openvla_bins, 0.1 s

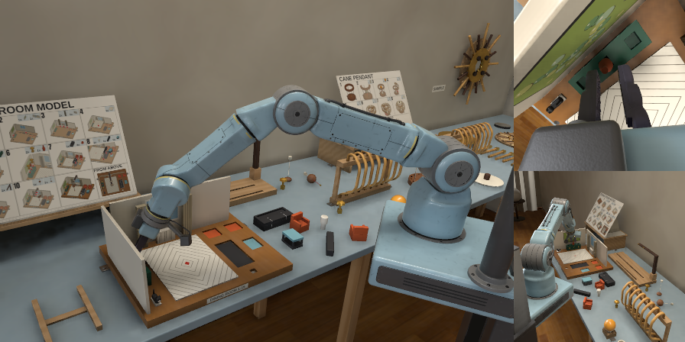R -291 189 1063, -50 81 32, -9 -42 90, 19. Base. Camera 702, 7 -91 -40

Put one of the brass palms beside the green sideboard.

136 125 131 129 127 127 120 128 128 128
